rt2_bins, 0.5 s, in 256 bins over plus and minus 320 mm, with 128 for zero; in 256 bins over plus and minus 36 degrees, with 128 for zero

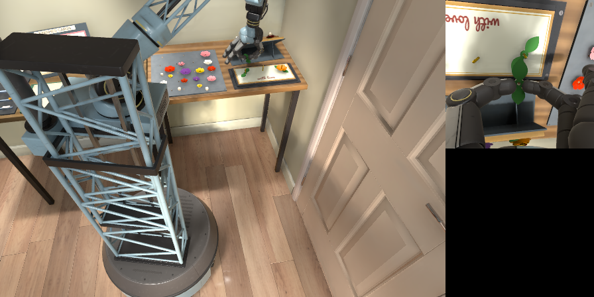R 707 -381 882, -2 9 -100, -29 95 9, 9, tips 0 -18 158, 30 111 167, 0 14 160, -30 111 167. Camera -615 -398 1691, 65 7 -75, 11 -99 0

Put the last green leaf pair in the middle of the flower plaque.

0 126 104 125 129 128 137 255 128 128 128 128 128 128 128 128 128 128 128 128
